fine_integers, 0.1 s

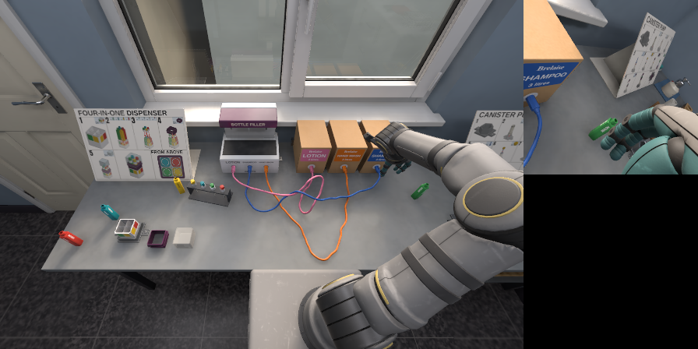R 468 -264 207, 0 0 -100, 31 -95 0, 43, tips 13 11 104, 20 68 105, 6 67 105. Base. Head 0 52. Camera 15 158 773, 62 0 -79, 0 -100 0
46794,-26431,20721,-31010,-4900,18,4349,1278,1133,10436,2024,6775,10528,582,6709,10483,0,0,0,15,9084

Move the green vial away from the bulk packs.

46789,-26453,20716,-31014,-4900,18,4366,1287,1158,10435,2023,6746,10530,579,6715,10479,-33,-5506,-5,20,9081
